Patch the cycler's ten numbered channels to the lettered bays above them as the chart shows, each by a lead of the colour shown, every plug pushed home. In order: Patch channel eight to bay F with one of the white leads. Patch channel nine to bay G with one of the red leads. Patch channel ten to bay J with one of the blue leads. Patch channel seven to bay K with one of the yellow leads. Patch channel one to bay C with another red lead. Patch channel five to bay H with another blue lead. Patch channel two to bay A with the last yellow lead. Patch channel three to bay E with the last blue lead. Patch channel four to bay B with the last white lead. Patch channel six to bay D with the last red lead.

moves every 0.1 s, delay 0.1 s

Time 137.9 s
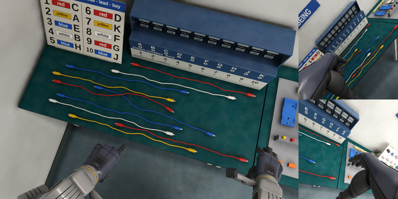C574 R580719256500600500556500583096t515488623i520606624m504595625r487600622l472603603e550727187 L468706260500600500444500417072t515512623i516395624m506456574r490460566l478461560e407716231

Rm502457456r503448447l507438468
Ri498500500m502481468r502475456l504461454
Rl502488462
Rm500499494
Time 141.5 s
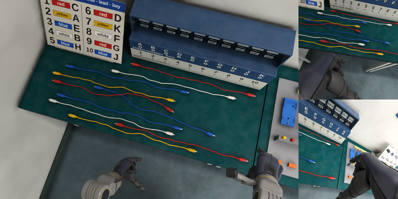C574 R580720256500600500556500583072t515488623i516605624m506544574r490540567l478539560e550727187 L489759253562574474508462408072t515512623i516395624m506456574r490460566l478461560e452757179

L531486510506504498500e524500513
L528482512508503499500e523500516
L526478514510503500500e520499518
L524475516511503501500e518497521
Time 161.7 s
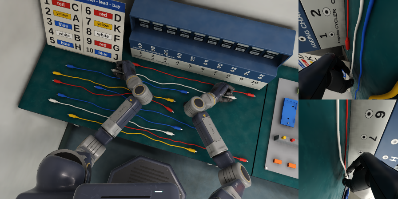C574 R589781333581556483522497597002t514534625i516558626m506544574r490540566l479539560e573749245 L461781369421556527470503405001t515466624i516443626m506456572r490460564l479461558e439759275

R495471494500487500500t501508497m500500497r500500497l501500497e512500481 L524471488500515500500t501493498i501506498m500500497r500500497l501500498
R495472492500484500500m500500497r500500497l501500497e511502476 L529472486500517500500i501507498m500500497l500500498
R495475491500483500500m500500497e510502474 L530474485500517500500m500500497r500500497l500500498
R496476492500483500500m500500497r500500497l500500498 L531477485500518500500m500500497l500500498
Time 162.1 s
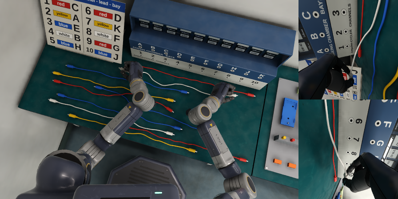C574 R586769331583556501501497600001t515535624i516558626m506544570r490540562l479539556e577750237 L472769364430556544449503414001t515465624i516442626m506456569r490460561l479460555e438760270

R496478492500483500500m500500497r500500497l500500498 L531478485500518500500
R495480492500483500500m500500497l500501498 L531480485500518500500m500500497r500499498l500499498
R496481493500483500500t501508498i501492498m500500497r500501498 L531481486500518500500
R497482494500483500500t501507498i501493498m500500497l500501499 L531483487500518499500e498499505
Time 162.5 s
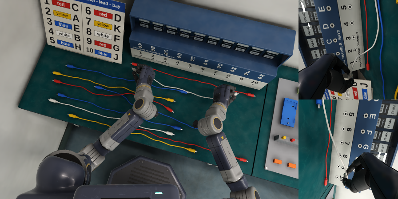C574 R584760329580556523475497597001t515535624i516558626m506544567r490540559l479540553e581750225 L487760358444556561427503431002t515466624i516442626m506456565r490460558l478460553e438760268

R497485495500483500500l500501499 L532484488500518499500r500498499l500499499
R497486497500483500500r500501499 L533485490500518500500
R498488499500483500500t501509497i502491497l500501499e528475487 L534486491500518500500
R499490501500483500500t501511497i502489496m500501499r500501499 L535488492500518500500t501492498
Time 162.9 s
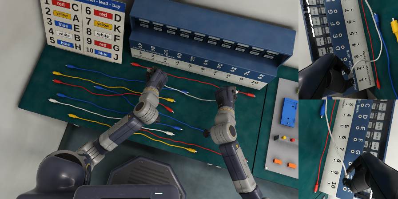C574 R583753328571556543451497587001t515535624i516558626m506544564r490541558l478541552e590744217 L502753353463556574411503454002t515466624i516442626m506456565r490458557l478459552e438760270

R499491503500483501500t500509497i501491497r500501499 L536490494500518499500t501491497i502510497m500499499
R499493504500483501500t501508498i501492498 L536492496500518499500t501492498i501508498
R500495506500483500500 L537494497500518500500t501491498i501509497r499499499
R500498508500482500500t501510497i502490497 L538495498500518500500t501489497i501511496m500500499l500500499
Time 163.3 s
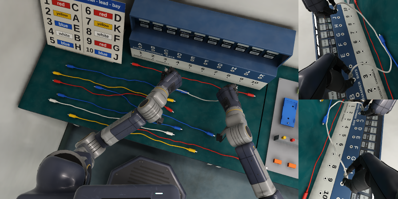C574 R582750331558556559430497571002t514535624i516558626m506545564r490542557l478542552e602730213 L519749351485556582402503479002t514466624i516442626m506455564r490458557l478459552e439757278

R499500511500482501500t500508498i501492497 L539496499500518499500t501487496i502513495
R499502512500483501500t501509497i501490496r499501499 L540498500500519499500t502486495i503514495
R500506512500483500500t501511497i501489496l500500499 L540499501500519500500t502484494i502515494
R502510513500483500500t501513496i502487496m500500499 L539500502500518499500i502515494
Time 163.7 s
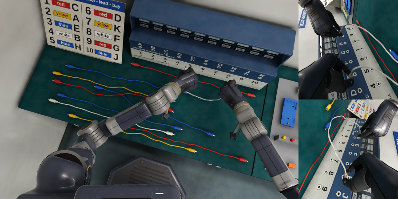C574 R582751336540556572414497550001t514535624i516558626m506545564r490543557l478542552e613706217 L538748350507556583400503507001t514465624i517443626m506455563r489457556l478459551e442752289

R503518514501485500500t501511496i502489496 L536503503500516499500
R502528513501488501500t501507498i501493498 L530507504500514499500
R500536509500492501500m500500501 L518509504500509500500
R500538505r500500501l501500501 L506510504
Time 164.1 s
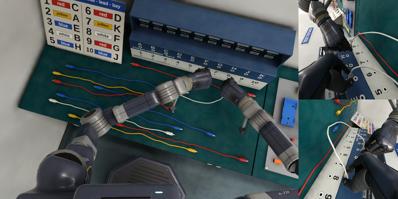C574 R583762342524556579405496532001t514535624i516558626m506545563r490543556l478542551e613682236 L554750351526556579404503529001t514465624i516443625m506455563r489457556l478459551e446745299

R500532504 L501510505t502487496i502512495
R499524504 L500510505500500499500t502492498i501508498r500500499
R499513503500500499500 L499505503t502493498i501506498
Lm500500501r500500501l501500501
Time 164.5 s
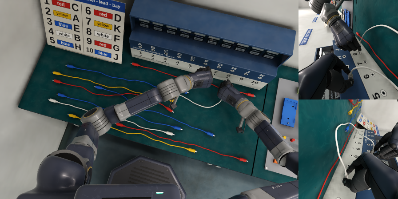C574 R583775345523556580405496530002t514535624i516558626m506545564r490543557l478542552e612692242 L555755354527556579405503530002t514465624i516442626m506455563r490457556l478459551e446744300

Lt502493498
L499499499
hold
hold
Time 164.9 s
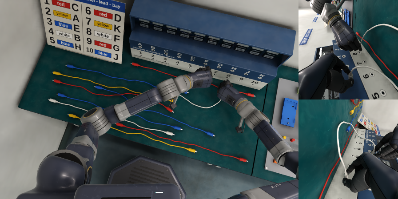C574 R583775345523556580405496530002t514535624i516558626m506545564r490543557l478542552e612693242 L555755354527556579405504530002t514465624i516442626m506455564r490457557l478459552e446744300

hold
R498499500
hold
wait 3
Re501509495
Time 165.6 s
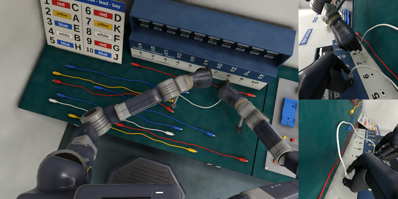C574 R583775345523556580405496530002t514535624i516558626m506545564r490543557l478542552e612693243 L555755354527556579405504530002t514465624i516442626m506455564r490457557l478459552e446744300

Re502516489
Re502516487
Re501516489
Re500516490
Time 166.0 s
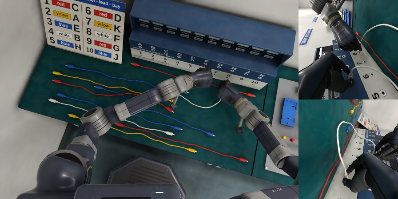C574 R583775345523556580405496530002t514535624i516558626m506545564r490543557l478542552e612698238 L555755354527556579405503530002t514465624i516442626m506455564r490457557l478459552e446744300

Re499515491
Re498515494
R499499499e498514493
Re498514493
